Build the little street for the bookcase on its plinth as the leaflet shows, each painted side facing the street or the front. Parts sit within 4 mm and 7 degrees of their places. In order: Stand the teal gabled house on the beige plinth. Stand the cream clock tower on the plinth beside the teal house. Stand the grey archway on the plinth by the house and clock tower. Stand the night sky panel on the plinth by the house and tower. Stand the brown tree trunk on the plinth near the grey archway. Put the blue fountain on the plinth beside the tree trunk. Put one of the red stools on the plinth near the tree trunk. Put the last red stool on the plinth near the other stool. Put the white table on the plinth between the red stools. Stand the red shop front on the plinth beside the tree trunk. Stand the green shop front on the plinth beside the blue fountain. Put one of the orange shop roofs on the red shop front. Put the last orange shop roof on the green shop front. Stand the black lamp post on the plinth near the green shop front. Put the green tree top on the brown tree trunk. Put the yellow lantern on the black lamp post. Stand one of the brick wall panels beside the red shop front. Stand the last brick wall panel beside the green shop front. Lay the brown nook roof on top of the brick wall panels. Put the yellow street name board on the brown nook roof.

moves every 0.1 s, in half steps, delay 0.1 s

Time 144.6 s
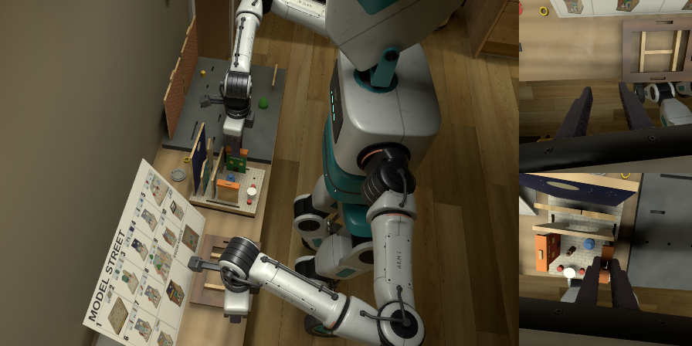C555 R500776462501600501520499598017e512693534 L502766341500600500503500600045e571706312

R500510500
R501512498
R501512498
R498510499
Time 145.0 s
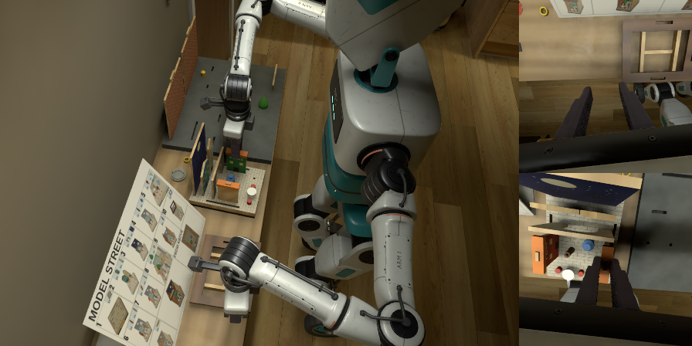C555 R500778462501600501520499598017e511695534 L502766341500600500503500600045e571706312

R498508499
R500506500
hold
hold
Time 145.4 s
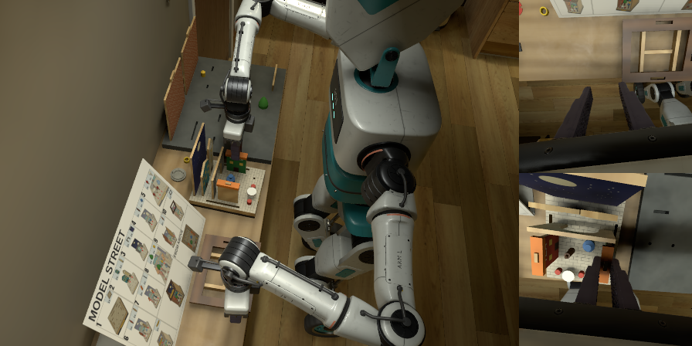C555 R500780461501600500520499598017e511696533 L502766341500600500503500600045e571706312

R500504503
R500502503501500498510
R500502500501500498509
R500502500
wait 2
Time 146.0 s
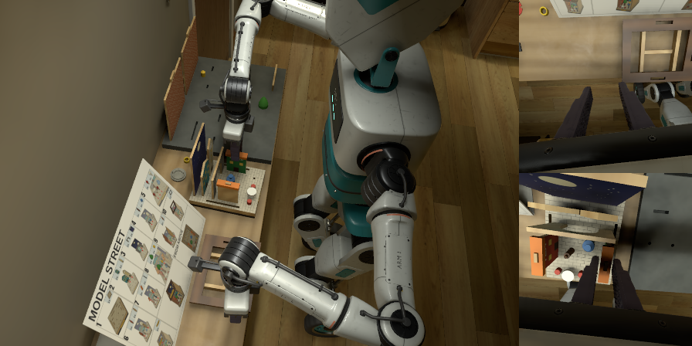C555 R500780461501600501520499598026e511696533 L502766341500600500503500600045e571706312

hold
R500478500
R501460506
R503456534
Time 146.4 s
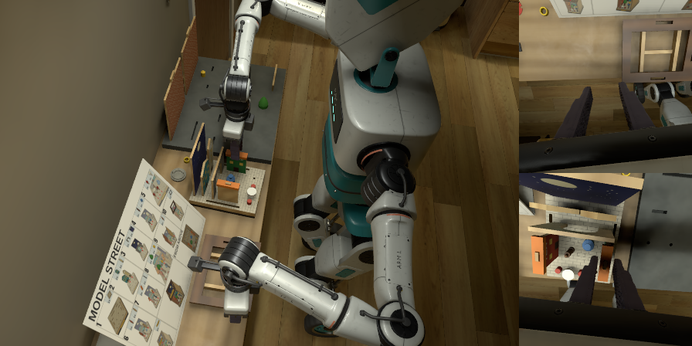C555 R500777462501600501520499598026e511695533 L502766341500600500503500600045e571706312

R505464568500498500500e531478567
R506480591e543488588
R508498602e549502592
R507506606500498500500e558510594
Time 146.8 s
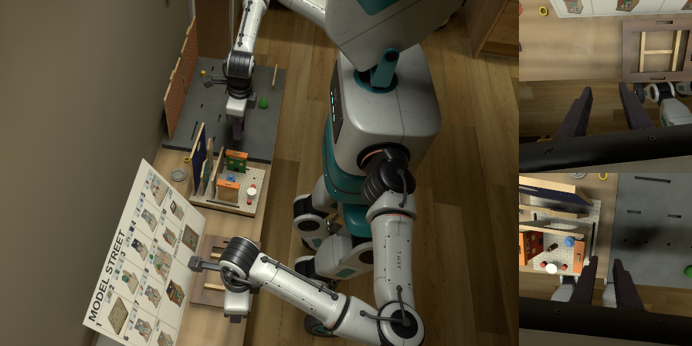C555 R501771477501600500519500598026e518691546 L502766341500600500503500600045e571706312

R509508607e566512590
R509506607e570514580
R507506606503498500500e575514574
R507506606e580518567
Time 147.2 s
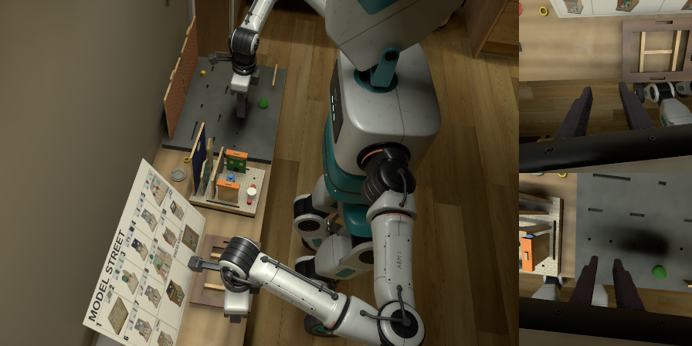C555 R503772500501600500518500598026e532694566 L502766341500600500503500600045e571706312

R508506605501498498500e581520558
R507504606e583518550
R507506606502498501500
R507506606
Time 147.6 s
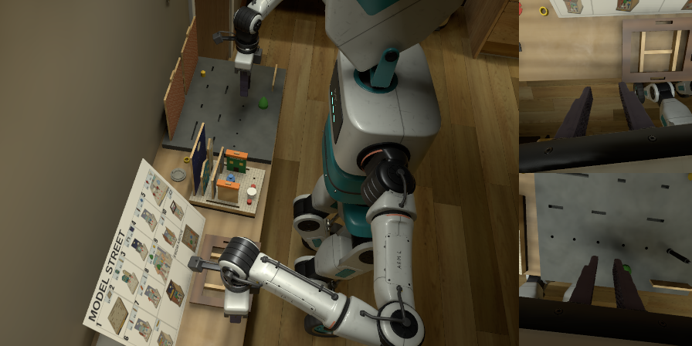C555 R505773524501600499517501599026e551698579 L502766341500600500503500600045e571706312

R507506606
R507506606503498500500
R508506605
R508504595
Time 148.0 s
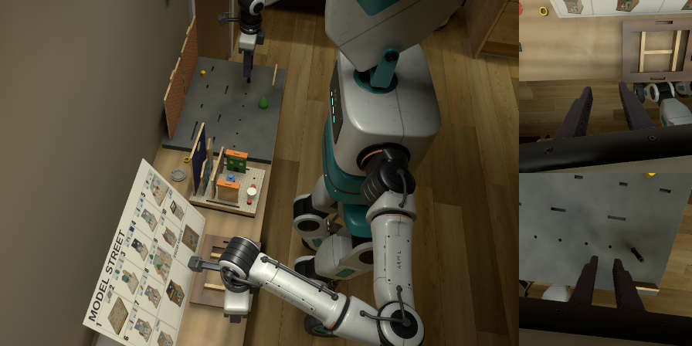C555 R507775547500600500515500599026e569704586 L502766341500600500503500600045e571706312

R507506579500498500500
R503514551
R501520526
R500516507
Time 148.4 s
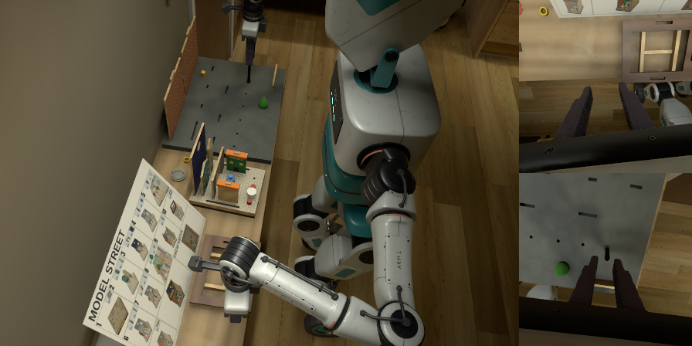C555 R508777561500600499514501599026e579707587 L502766341500600500503500600045e571706312

R499506502
R500500500
hold
R500502500
R500514497
R500528497
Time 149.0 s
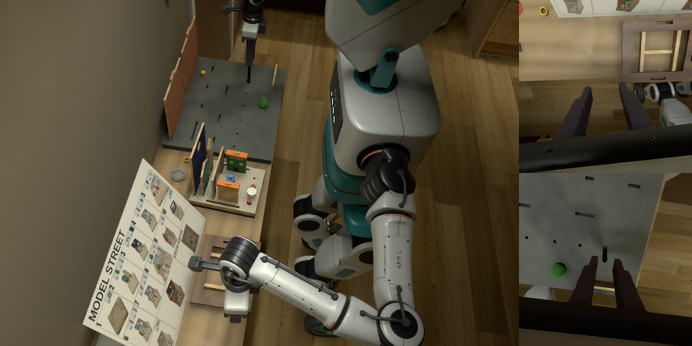C555 R508779562500600500514500599026e579707587 L502766341500600500503500600045e571706312

R500536497502500501500
R500540500
R500536500
R500528500
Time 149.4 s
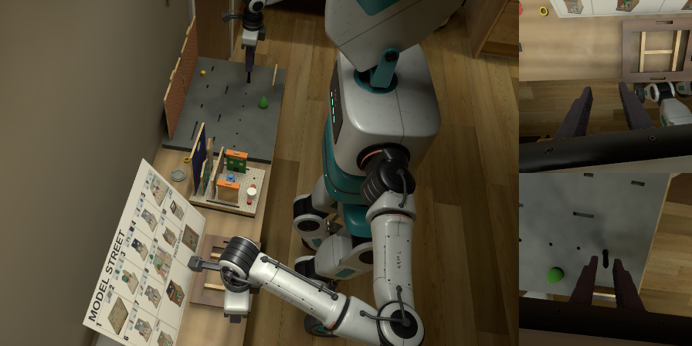C555 R508786561500600500514500599026e578708587 L502766341500600500503500600045e571706312

R500516500
hold
hold
R500500500500500500474
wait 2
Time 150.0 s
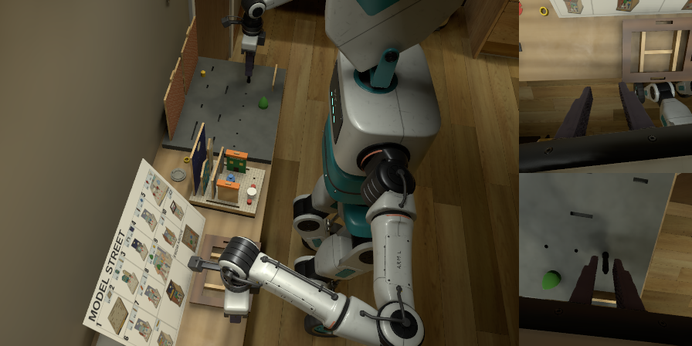C555 R508790562500600500514500599026e578708587 L502766341500600500503500600045e571706312

hold
hold
hold
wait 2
R500486500
